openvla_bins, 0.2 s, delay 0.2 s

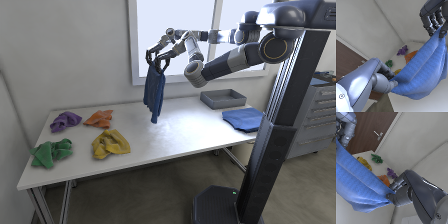R -114 -329 1255, -21 91 36, -84 2 -54, 4, tips 16 32 125, 22 52 126, 4 50 127, -12 45 121, -28 48 109. L -44 -240 1080, -23 87 44, 97 19 14, 2, tips 16 -34 125, 22 -52 126, 3 -51 126, -12 -48 122, -27 -49 109. Base. Camera 1491, 4 -89 -46

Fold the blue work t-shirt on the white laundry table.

129 119 124 128 128 128 0 128 128 128 128 128 128 128 128 128 128 128 128 128 128 128 129 119 123 128 128 128 0 128 128 128 128 128 128 128 128 128 128 128 128 128 128 128 128 128 128
